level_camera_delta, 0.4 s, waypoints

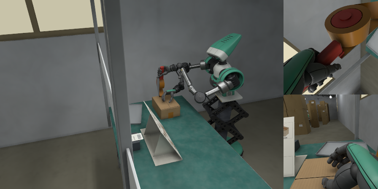R 190 894 1631, -29 62 -72, -94 -33 10, 35, tips 14 21 124, 21 71 125, 4 71 125, -12 72 122, -28 74 110. L 109 681 1737, -90 23 -37, 31 -26 -91, 0, tips 39 -59 119, 21 -43 98, 6 -31 79, -9 -26 74, -19 -26 78. Base. Camera 1021, -2 45 89, 100 5 0

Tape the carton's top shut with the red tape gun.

R506498498500501500501t500500501i500500500m500500500r500500500l497498500 L499506500499500500500t499495498i500501499m500501499r500499499l503501496 B500500500
